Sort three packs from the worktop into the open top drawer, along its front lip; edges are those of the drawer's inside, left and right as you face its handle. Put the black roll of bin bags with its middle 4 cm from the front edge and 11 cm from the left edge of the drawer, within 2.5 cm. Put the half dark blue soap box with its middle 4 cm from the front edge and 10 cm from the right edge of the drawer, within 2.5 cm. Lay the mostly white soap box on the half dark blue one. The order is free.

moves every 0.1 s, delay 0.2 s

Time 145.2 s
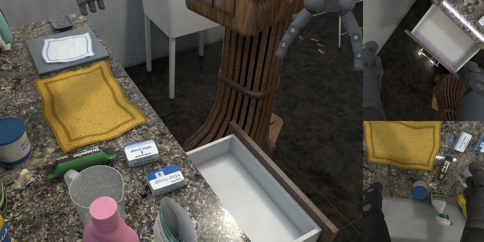C542 R436588459500600500567500426126t500425645i523574647m500574647r477574647e469558532 L568596405496594466410511542126t500576645i523426647m500426647r477426647e639585451

hold
R500497500e500497500 L500497500e500497500
R500490500e500490500 L500490500e500490500
R500483501e500484500 L500483501e500484500
R500481501e500482500 L500481501e500483500
R500486501e500486500 L500486501e500487500
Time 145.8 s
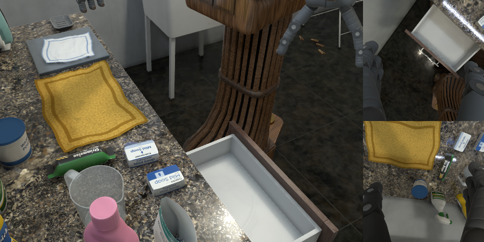C542 R436585458500600500567500426126t500425645i523574647m500574647r477574647e469557532 L568593405496594467410511542126t500576645i523426647m500426647r477426647e639583452

R500494500e500494500 L500494500e500494500
hold
hold
hold
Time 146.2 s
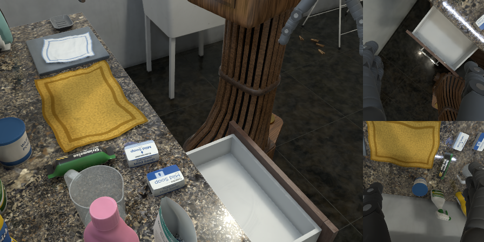C542 R436580459500600500567500426126t500425645i523574647m500574647r477574647e469551532 L568589405496594466410511542126t500576645i523426647m500426647r477426647e639577451

hold
hold
L500499500
L499500499500499501500
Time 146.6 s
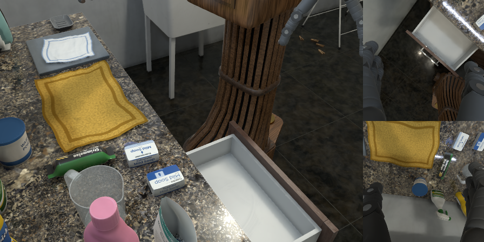C542 R436581459500600500567500426126t500425645i523574647m500574647r477574647e469551532 L568589405496594467410511542126t500576645i523426647m500426647r477426647e639578451

L498502497500497502500
L496503495500495504500e495512494
Re501496501 L495504494501494505500e494513494
L494505492501493506500e494513494
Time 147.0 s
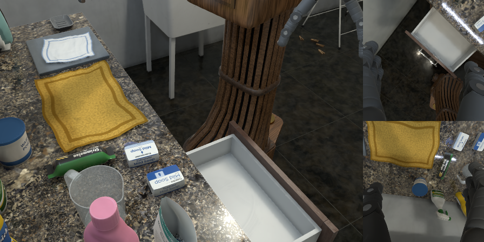C542 R436581459500600500567500426126t500425645i523574647m500574647r477574647e469552532 L568589404495594466409509539126t500576645i523426647m500426647r477426647e639578451

L492506491501491507500e492515493
L491507490501490508500e491517492
Re501498501 L489508489501489508500e489519492
L487510488502488509500e487521491
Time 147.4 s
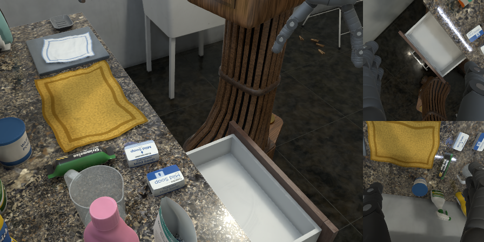C542 R436580459500600500567500426126t500425645i523574647m500574647r477574647e469551532 L564592401490594467404499528126t500576645i523426647m500426647r477426647e636584448

L486511487503486510500e485522491
L484513487504485511500e483524491
L482514487504484512500
L480515486505483512500
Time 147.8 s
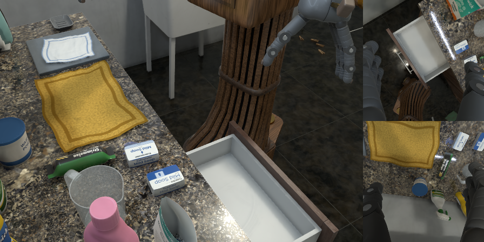C542 R436580459500600500567500426126t500425645i523574647m500574647r477574647e469551532 L559596395483593468402485508126t500576645i523426647m500426647r477426647e630593445

L478516487506482511500
L475517488507481512500
L473519488508481512500
L472520490509481511500
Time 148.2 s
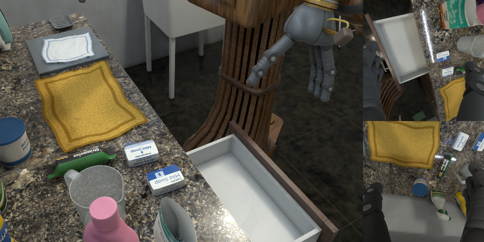C542 R436581459500600500567500426126t500425645i523574647m500574647r477574647e469552532 L551602390475592470406469485126t500576645i523426647m500426647r477426647e621605441

L470520492510480511500
L467521493510480511500
L464521496511480510500
L462521498512480510500
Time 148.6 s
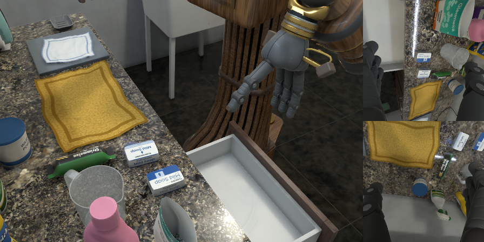C542 R436581459500600500567500426126t500425645i523574647m500574647r477574647e469552532 L536612384466591475425458449126t500576645i523426647m500426647r477426647e607616439

L461522500512480509500
L459522503513481508500
L458520507513481507500
L457519509513481506500
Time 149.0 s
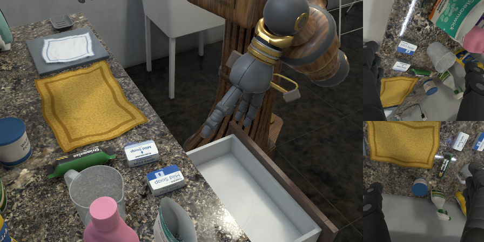C542 R436581459500600500567500426126t500425645i523574647m500574647r477574647e469552532 L519622384460589480451461422126t500576645i523426647m500426647r477426647e591626439

L457519511513482506500
L457517514513483505500
L457516517513484504500
L457514519513485503500
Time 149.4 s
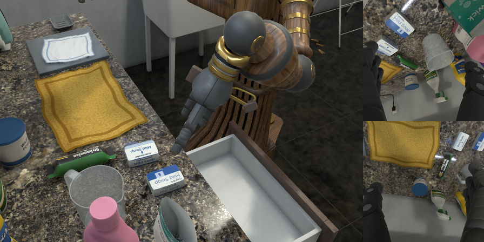C542 R436581459500600500567500426126t500425645i523574647m500574647r477574647e469552532 L500631388456589487478475406126t500576645i523426647m500426647r477426647e573633443

L459513520512485502500
L460511522511486502500
L462510523511487501500
L464508523510488501500
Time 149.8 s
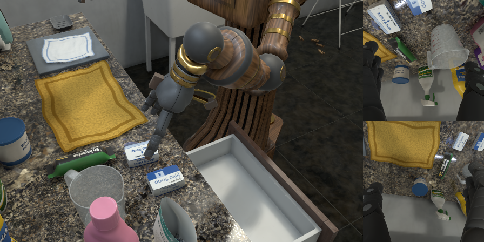C542 R436581459500600500567500426126t500425645i523574647m500574647r477574647e469551532 L483637395455589493499492400126t500576645i523426647m500426647r477426647e556637449

L466507524509489500500
L469505524509491500500
L472504523508492500500
L475503521507492500500
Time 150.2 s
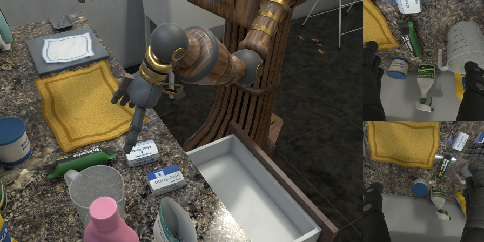C542 R436581459500600500567500426126t500425645i523574647m500574647r477574647e469551532 L465641406454589499519509402126t500576645i523426647m500426647r477426647e542638457

L478502519506493499500
L481501518505494499500
L484502516504495499500
L487501513504496500500
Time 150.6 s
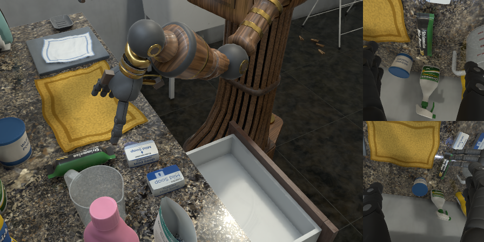C542 R436581459500600500567500426126t500425645i523574647m500574647r477574647e469551532 L454643415455589503531519407126t500576645i523426647m500426647r477426647e533637463

L491500510503497500500
L494500507502498500500
L496500504
L498499502
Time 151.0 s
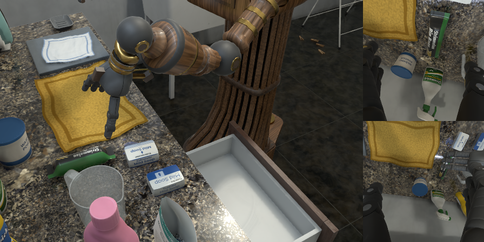C542 R436581459500600500567500426126t500425645i523574647m500574647r477574647e469551532 L449643420455589505536523409126t500576645i523426647m500426647r477426647e529637467

L500499501
hold
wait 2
L499505499501499499500t500496500i500504500m500504500r500504500
L497511497501499498500t500488500i500512500m500512500r500512500
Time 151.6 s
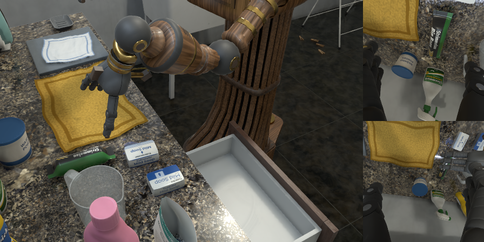C542 R436581459500600500567500426126t500425645i523574647m500574647r477574647e469551532 L448643421455589506536524410126t500576645i523426647m500426647r477426647e528637467

L495517495502500497500t500488500i500512500m500512500r500512500
L493522494502500497500t500490500i500511500m500511500r500511500
L492527492503500496500t500493500i500511500m500511500r500511500
L492530491503500495500t500494500i500511500m500511500r500511500
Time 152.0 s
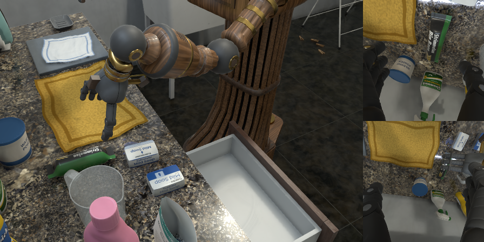C542 R436581459500600500567500426126t500425645i523574647m500574647r477574647e469551532 L447649419458591508538525411110t500565645i523438647m500438647r477438647e527636467

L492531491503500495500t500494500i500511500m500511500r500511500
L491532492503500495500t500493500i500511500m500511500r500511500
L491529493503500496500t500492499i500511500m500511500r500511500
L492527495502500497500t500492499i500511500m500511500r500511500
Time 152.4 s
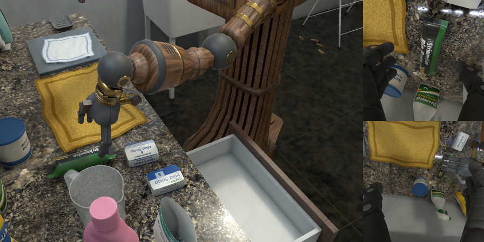C542 R436581459500600500567500426126t500425645i523574647m500574647r477574647e469551532 L443663416465593512540527412091t500558646i523450647m500450647r477450647e525631466

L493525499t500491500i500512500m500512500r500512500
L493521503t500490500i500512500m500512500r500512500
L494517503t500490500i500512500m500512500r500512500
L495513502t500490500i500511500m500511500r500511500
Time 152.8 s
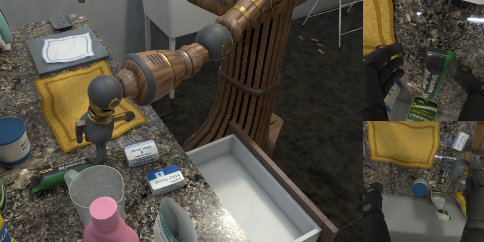C542 R436581459500600500567500426126t500425645i523574647m500574647r477574647e469551532 L440675414469594515540528413069t500550645i523463647m500463647r477463647e521622463

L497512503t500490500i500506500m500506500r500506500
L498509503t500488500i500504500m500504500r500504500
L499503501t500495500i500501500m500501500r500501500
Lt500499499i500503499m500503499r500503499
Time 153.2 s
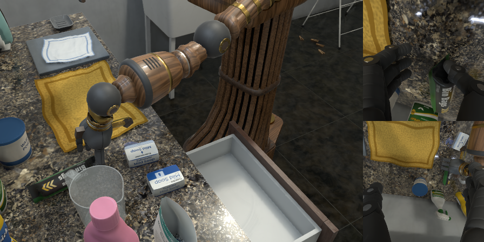C542 R436581459500600500567500426126t500425645i523574647m500574647r477574647e469551532 L438680415469594515541527413048t500539645i523474647m500474647r477474647e520620464

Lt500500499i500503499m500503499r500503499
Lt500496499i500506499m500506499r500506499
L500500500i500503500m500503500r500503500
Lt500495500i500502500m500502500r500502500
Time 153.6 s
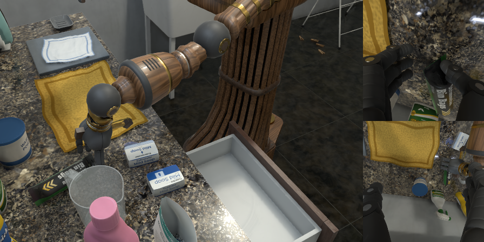C542 R436581459500600500567500426126t500425645i523574647m500574647r477574647e469552532 L438681415469594515540527413041t500536645i523477646m500477646r477477646e519620464

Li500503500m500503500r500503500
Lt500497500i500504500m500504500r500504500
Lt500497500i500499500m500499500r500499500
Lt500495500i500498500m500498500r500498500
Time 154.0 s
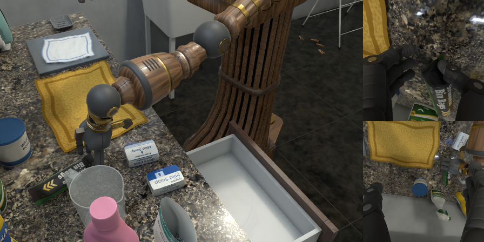C542 R436581459500600500567500426126t500425645i523574647m500574647r477574647e469552532 L438681415469594515541527413033t500531644i523480646m500480646r477480646e519620464

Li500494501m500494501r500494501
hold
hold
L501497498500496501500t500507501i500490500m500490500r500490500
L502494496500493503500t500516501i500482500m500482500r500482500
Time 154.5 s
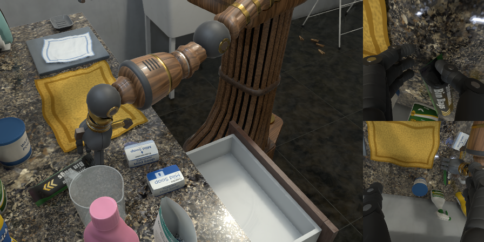C542 R436581459500600500567500426126t500425645i523574647m500574647r477574647e469552532 L438681415469594515541527413032t500528644i523478647m500478647r477478647e519620464

L501494493500491504500t500521501i500479500m500479500r500479500
L498496490500489504500t500517500i500484500m500484500r500484500
L494497487500486505500
L490499487500485505500
